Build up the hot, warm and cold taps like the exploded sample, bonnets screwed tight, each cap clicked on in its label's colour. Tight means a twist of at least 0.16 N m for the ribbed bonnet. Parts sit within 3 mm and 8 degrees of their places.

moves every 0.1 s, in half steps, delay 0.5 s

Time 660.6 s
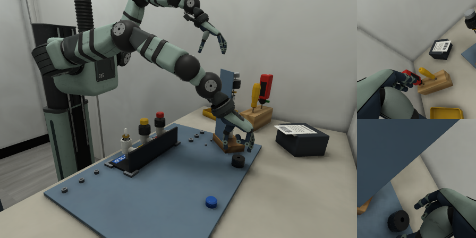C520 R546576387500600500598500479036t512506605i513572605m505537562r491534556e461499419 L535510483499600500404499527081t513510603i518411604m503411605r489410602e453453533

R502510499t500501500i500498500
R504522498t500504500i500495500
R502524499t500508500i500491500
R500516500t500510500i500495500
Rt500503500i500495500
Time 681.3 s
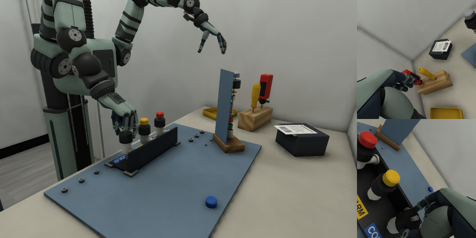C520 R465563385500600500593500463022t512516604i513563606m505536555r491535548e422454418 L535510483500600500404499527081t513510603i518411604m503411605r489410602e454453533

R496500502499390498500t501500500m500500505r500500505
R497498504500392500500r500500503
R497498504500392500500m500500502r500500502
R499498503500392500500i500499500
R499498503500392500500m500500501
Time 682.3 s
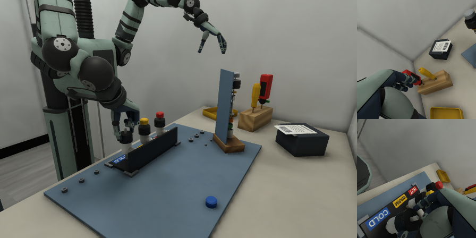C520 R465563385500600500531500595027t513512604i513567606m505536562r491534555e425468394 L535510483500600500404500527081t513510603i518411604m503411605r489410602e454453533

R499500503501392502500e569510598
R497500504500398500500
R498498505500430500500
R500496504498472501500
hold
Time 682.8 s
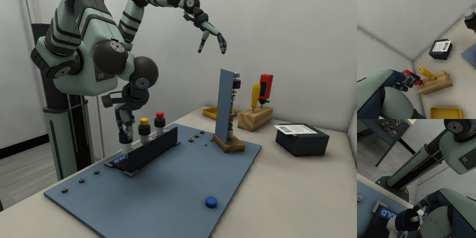C520 R465564385500600500434500575026t513512604i513566606m505536562r491534555e441478399 L535510483500600500404499527081t513510603i518411604m503411605r489410602e454453533

hold
R496500500
R496498502500500500500
Rt500503500i500497500
R498500501t500505500i500495500
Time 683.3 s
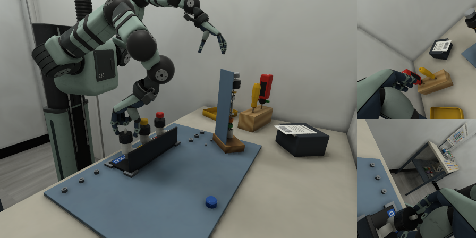C520 R466564386500600500402500522026t513512604i513566606m505536562r491534555e455483424 L535510484499600500404499527081t513510603i518411604m503411605r489410602e454453533

R498502501t500505500i500495500
Rt500501500i500497499
R496500502t500505499i500493498m500500499r500500499
Rt500506499i500492498m500500497r500500497
Ri501493499
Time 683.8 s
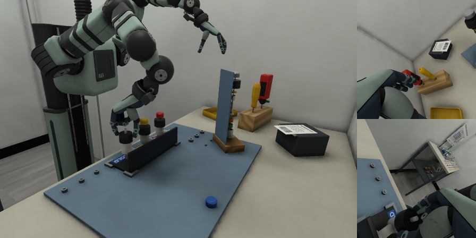C520 R465564385500600500402500522024t513513604i513565606m505536562r491534555e456483424 L535510483499600500404499527081t513510603i518411604m503411605r489410602e454453533

Rt500507499m500500497
R498500501500518500500m500500497r500500498
R498500501500558500500i501493499r500500498
R496500500501592497500m500500497r500500498
R496498500501606497500
R496498502500610500500t502506499r500501498
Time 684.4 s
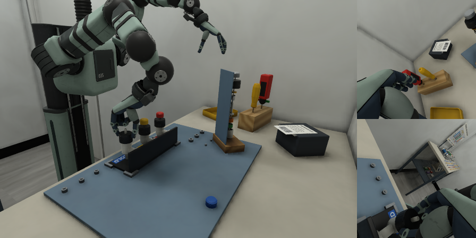C520 R465564385500600500403500522020t513516604i512561605m505536560r491534553e456483424 L535510483499600500404499527081t513510603i518411604m503411605r489410602e454453533

R497498504500608500500t503506499m500501499
R500498504500608500500e422472457
R499498503500608500500
R497498504499610498500
R499498503499610498500
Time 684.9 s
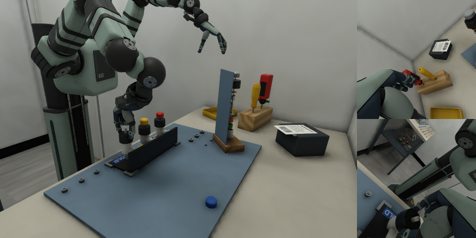C520 R465564385500600500432500574019t511517604i513561605m505536556r491534550e442477401 L535510483500600500404499527081t513510603i518411604m503411605r489410602e454453533

R499498503500606500500
R498498501500608500500
R498498501500608500500
R499498503500608500500t503506499i500494499r500501499e502464556
R498500501500608500500e541466582
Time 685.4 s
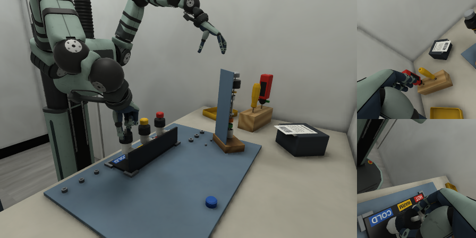C520 R465564385500600500529500596020t512517604i513561605m505537555r491535549e422469391 L535510483499600500404499527081t513510603i518411604m503411605r489410602e454453533

R499500503498606501500e565474600
R499498503498592501500
R499498503500550500500
R498498501500514500500
hold
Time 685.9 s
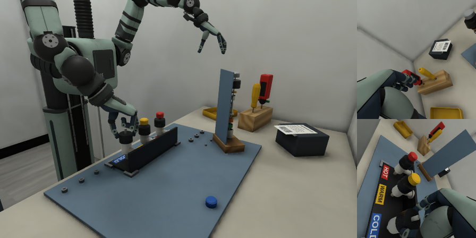C520 R465564385500600501597500524020t512517604i513561605m505537555r491535548e412458400 L535510483500600500404499527081t513510603i518411604m503411605r489410602e454453533

hold
R499498503t500503500i500495500
R499496503t500501500i500499500
Rt499500500i500501500
Rt500499500
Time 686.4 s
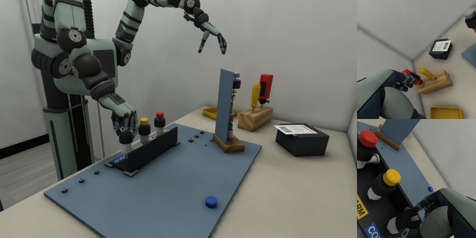C520 R465564385500600500593500463020t513517604i513562605m505537555r491536548e422454417 L535510484499600500404499527081t513510603i518411604m503411605r489410602e454453533

Ri500501500
R499498503500494500500t500499500i500501500e508504498
R499498503500458500500t500497500i500503500e502512468
R498500501499418498500
R497500499499396498500m500500501r500500501e480530416
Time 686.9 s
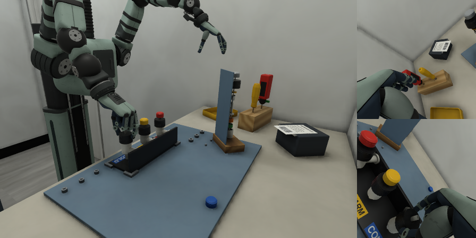C520 R465563385500600500593500463021t513516604i513563605m505537555r491536548e422454418 L535510483500600500404499527081t513510603i518411604m503411605r489410602e454453533

R497500499499390498500m500499504r500499504
R496498500500390500500t499499500m500499506r500498505
R497498504500392500500m500500505r500499505
R498498505500392500500m500500504r500499504
R499498503500392500500t500499500
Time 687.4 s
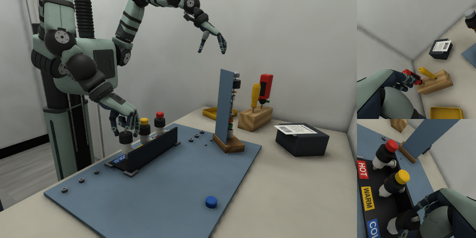C520 R465563385500600500600500503025t513514604i513566605m505537555r491536548e420456410 L535510484499600500404499527081t513510603i518411604m503411605r489410602e454453533

R498498501500392500500
R496500502500392500500
R497500504498394501500
R497498504498394501500
R499498503498392501500e559526541
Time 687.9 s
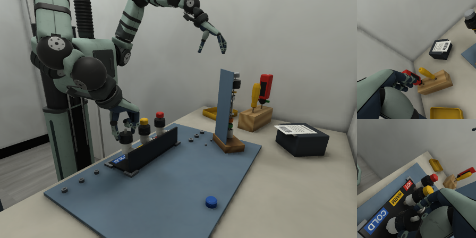C520 R465564385500600500548500588026t513513604i513566605m505536562r491534554e423466396 L535510483500600500404499527081t513510603i518411604m503411605r489410602e454453533

R499498503498392501500e564514569
R498498505499394503500e574512604
R498500505501398502500
R498498505500434500500
R497498504500474500500
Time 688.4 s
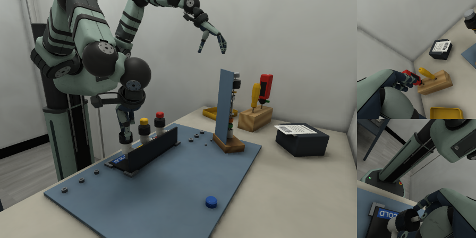C520 R465564385501600500449500586027t513512604i513566605m505536562r491533555e438477396 L535510483500600500404499527081t513510603i518411604m503411605r489410602e454453533

hold
hold
hold
R499498503
R499498503t500503500i500497500
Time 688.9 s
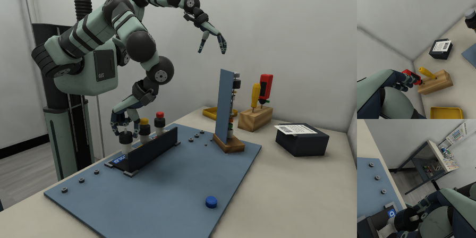C520 R466564386500600500403500522027t513512604i513566605m505536562r491533555e455483423 L535510484499600500404499527081t513510603i518411604m503411605r489410602e453453533

R498500501t500505500i500495500
Rt500505500i500495500
Rt500501500i500499500
R496500502t500503500i500495499m500500499
Rt500506499i501493498m500500497r500500498
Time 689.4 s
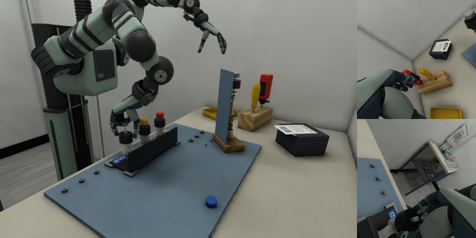C520 R465564385500600500402500522027t513512604i513566605m505536562r491533555e456483424 L535510483499600500404499527081t513510603i518411604m503411605r489410602e454453533

Ri501493499
Rt500507499i501493499m500500497r500500497
R498500501500522500500m500500497
R496500502500564500500r500500498
R497500499499596498500m500500497r500500498
R497498499499606498500
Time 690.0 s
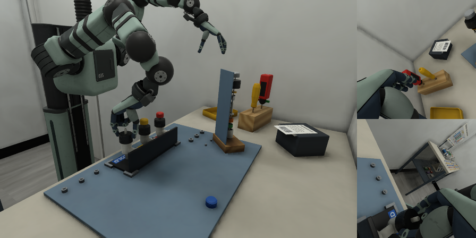C520 R465564385500600500402500522020t513516604i513562605m505536560r491533554e456483424 L535510483499600500404499527081t513510603i518411604m503411605r489410602e454453533

R496498502500608500500
R497498504502608499500t503506499m500501499r500501498e417476437
R497498504501610497500
R497498504499608498500
R499498503500608500500
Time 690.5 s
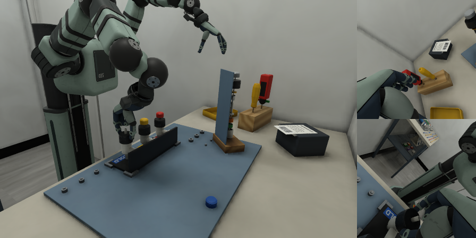C520 R465564385500600500427500568019t511517604i513561605m505536556r491533551e446479406 L535510483499600500404499527081t513510603i518411604m503411605r489410602e454453533

R499498503500608500500
R499498503500608500500
R499498503500608500500t503507499i500494499r500501500
R498498501500608500500
R496500502500608500500e500464555
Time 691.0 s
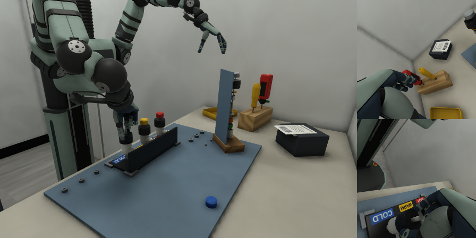C520 R465564385500600500520500598020t512517604i513561605m505537555r491534549e425471391 L535510483499600500404499527081t513510603i518411604m503411605r489410602e454453533

R496498502500606500500e544466583
R499498503499606503500e567474603
R501500502498588501500t502505500
R499498503499546498500
R498498501500514500500
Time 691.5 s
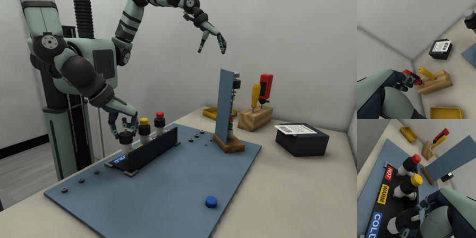C520 R465564385500600500595500532020t513517604i513561605m505537555r491535548e411460396 L535510483499600500404499527081t513510603i518411604m503411605r489410602e454453533

hold
hold
Rt500503499i500496499
R499498503t499501500i500499500
Rt499500500i500501500
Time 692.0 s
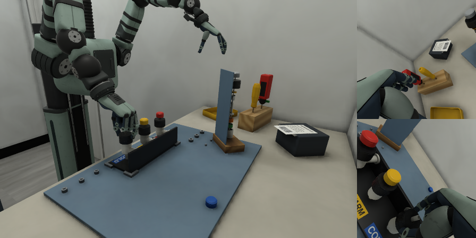C520 R465564385501600500593499463020t513517605i512562605m505537555r491535548e422454417 L535510484499600500404499527081t513510603i518411604m503411605r489410602e454453533

Rt500499500
Rt500499500i500501500
R498498501500492500500t500499500i500501500e505504497
R498498501500456500500t500496500i500504500e501512469
R498498501500416500500
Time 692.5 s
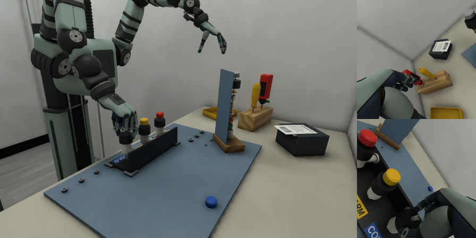C520 R465564385500600500593500463021t513516605i512563605m505537555r491535548e422454418 L535510483500600500404499527081t513510603i518411604m503411605r489410602e454453533

R497498499499398498500i500502500m500500501r500500501
R497498499501392497500m500499504r500499504
R496498502499390498500m500499506r500499504
R497498504499392498500m500500505r500499504e530544457
R498500505500392500500t499500500m500500504r500499503e536546463
R499500503498392501500
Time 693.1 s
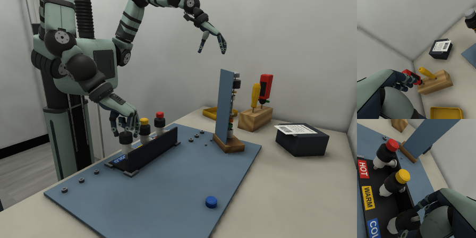C520 R465564385499600500599501514027t513512605i512567605m505537555r491535549e419458406 L535510483499600500404499527081t513510603i518411604m503411605r489410602e454453533

R498498501498394501500r500500502
R496498502501392502500
R497498504501392502500
R499500503498394501500
R497500504498392501500e561524544
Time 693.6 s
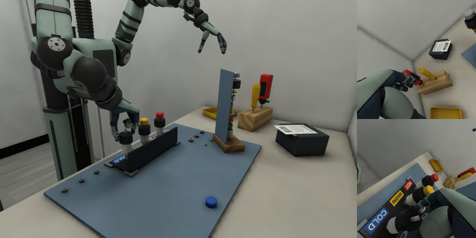C520 R465564385500600500547500588027t513512605i512567605m505537562r491534554e424467396 L535510483500600500404499527081t513510603i518411604m503411605r489410602e454453533

R498498505498392501500
R498498505500394500500e574512604
R497498504501398502500
R497498504501432502500
hold
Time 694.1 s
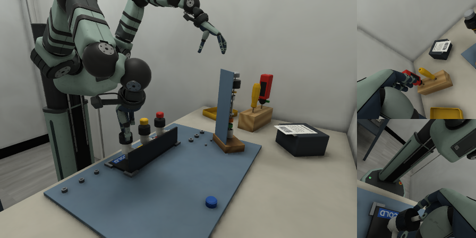C520 R465564385500600500449500586027t512512605i512567605m505536562r491534556e438478396 L535510483500600500404499527081t513510603i518411604m503411605r489410602e454453533

hold
hold
hold
hold
Rt500503500i500497500
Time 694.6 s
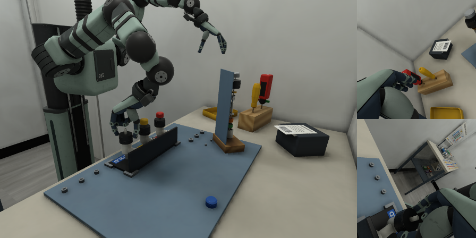C520 R465564386500600500403500522027t512512605i512567605m505536562r491534556e455483423 L535510484499600500404499527081t513510603i518411604m503411605r489410602e453453533

R498500501t500505500i500495500
Rt500505500i500495500
Rt500501500i500499500
Rt501505499i501495499m500500499r500500499
Rt501507499i501493499m500500497r500500497
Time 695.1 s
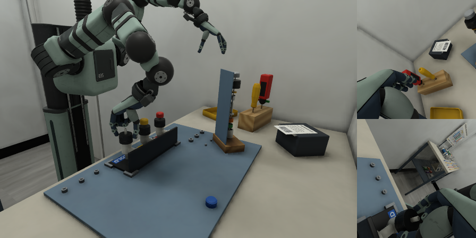C520 R465564385500600500403500523027t512512605i512567605m505536562r491534556e456483423 L535510483499600500404499527081t513510603i518411604m503411605r489410602e454453533

Rt501508499i501493499
R496500502499506498500t500507499i501493499m500500497
R496500502499544498500m500500497r500500498
R496500502500586500500r500500498
R496498497500604500500t501507499m500500497r500500498
R496498500500608500500
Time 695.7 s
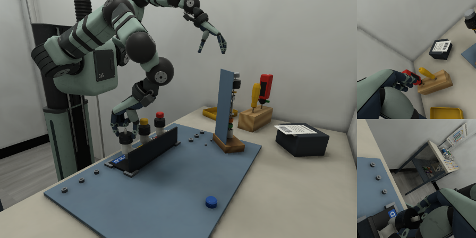C520 R465564385500600500403500523020t513516604i513562605m505536560r491534554e456483423 L535510483499600500404499527081t513510603i518411604m503411605r489410602e454453533

R497498504499608498500t503506499r500501498e418476430
R498498505499608498500m500501499
R497498504500608500500
R499498503502608499500
R499498503502608499500
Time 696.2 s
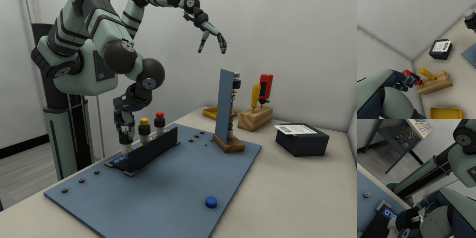C520 R465564385500600500436500577019t511517604i513562605m506537556r491534551e444478403 L535510483500600500404499527081t513510603i518411604m503411605r489410602e454453533

R497498504500608500500
R499498503498608501500
R499498503500608500500
R498498501500608500500
R498498501498608501500e519464568
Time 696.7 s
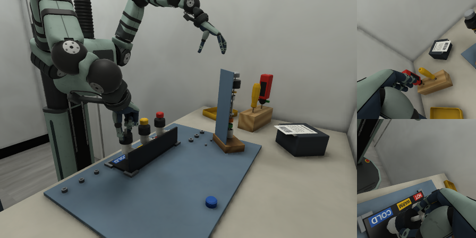C520 R465564385500600500533500595020t512517604i513561605m506537555r491535549e423470391 L535510483499600500404499527081t513510603i518411604m503411605r489410602e454453533

R499500503498606501500
R499500503498600501500
R498498501500566500500
hold
R498498501
